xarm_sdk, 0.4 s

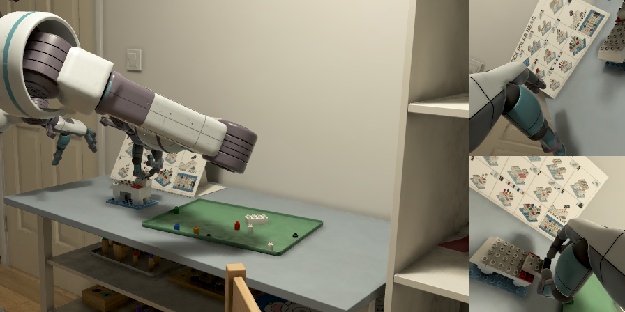R 648 -156 100, 0 0 -100, 97 -26 0, 13, tips 24 34 134, 26 79 136, 9 55 79. L 679 148 142, 40 26 -88, -84 48 -24, 119, tips 22 14 152, 30 -130 154, 6 -130 154. Camera -1048 -1081 567, 92 34 -20, 35 -94 3
right.set_servo_cartesian([648.3, -155.8, 100.3, -179.9, 0.3, 75.2])
right.set_gripper_position(95)
right.move_thumb(24.2, 33.6, 134.1)
right.move_index(25.9, 79.3, 135.8)
right.move_middle(8.7, 55.4, 79.5)
left.set_servo_cartesian([679.5, 147.8, 141.8, -164.7, 24.6, -113.4])
left.set_gripper_position(850)
left.move_thumb(21.6, 13.5, 151.9)
left.move_index(29.9, -129.7, 153.6)
left.move_middle(5.8, -130.2, 154.5)

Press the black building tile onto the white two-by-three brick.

right.set_servo_cartesian([647.5, -155.0, 97.8, -179.9, 0.2, 75.2])
right.set_gripper_position(0)
right.move_thumb(24.3, 39.7, 131.7)
right.move_index(26.9, 72.8, 133.5)
right.move_middle(8.7, 55.5, 79.4)
left.set_servo_cartesian([679.4, 148.0, 141.8, -164.7, 24.6, -113.4])
